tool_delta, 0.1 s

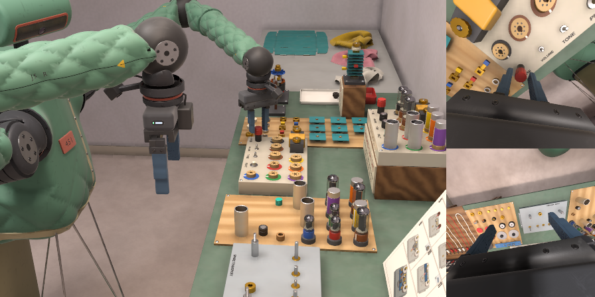R -104 446 879, 0 100 0, 7 0 100, 110. L 87 714 1673, 0 100 0, -91 0 -41, 33. Base. Camera 793, -1 42 91, 100 3 0

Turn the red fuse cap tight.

R500500500 L500500500500500444500 B500500500
